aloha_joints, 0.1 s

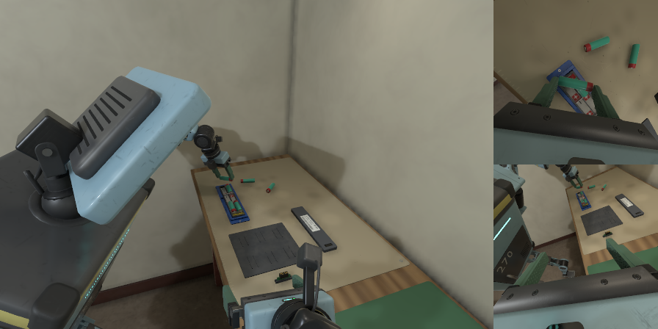R joints 97 30 -36 100 -63 88 -33, 466 -64 247, -29 82 -49, 96 27 -10, 110. L joints 78 123 -65 118 89 -51 -114, 320 634 75, 29 22 -93, 85 -51 15, 64. Torso joints 329. Base. Camera 455 -368 623, -4 90 -44, 100 3 -2
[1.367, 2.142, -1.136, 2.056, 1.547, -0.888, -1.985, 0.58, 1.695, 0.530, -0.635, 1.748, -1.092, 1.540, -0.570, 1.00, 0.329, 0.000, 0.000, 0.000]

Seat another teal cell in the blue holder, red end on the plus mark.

[1.405, 2.159, -1.168, 2.066, 1.626, -0.875, -2.422, 0.50, 1.695, 0.530, -0.635, 1.747, -1.092, 1.540, -0.570, 1.00, 0.329, 0.000, 0.000, 0.000]
